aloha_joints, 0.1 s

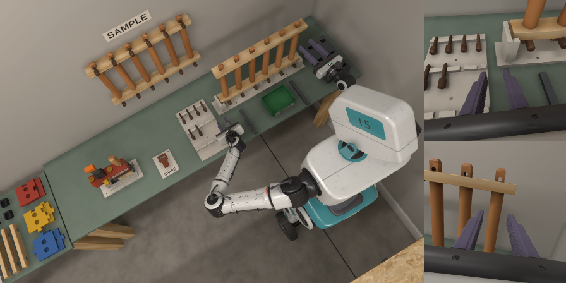R joints 8 -3 1 124 13 -43 -12, 606 -207 292, 99 13 0, 13 -99 0, 48. L joints 50 65 -78 113 16 -46 79, 564 290 66, 77 -7 -64, 1 -99 11, 32. Torso joints 388. Base. Camera -54 480 1631, 33 -6 -94, -48 -87 -12
[0.872, 1.132, -1.353, 1.972, 0.278, -0.802, 1.385, 0.25, 0.141, -0.046, 0.026, 2.159, 0.226, -0.749, -0.214, 0.37, 0.388, 0.000, 0.000, 0.000]

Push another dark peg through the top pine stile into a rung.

[0.842, 1.229, -1.351, 1.922, 0.287, -0.685, 1.331, 0.25, 0.142, -0.047, 0.026, 2.159, 0.224, -0.750, -0.214, 0.37, 0.388, 0.000, 0.000, 0.000]
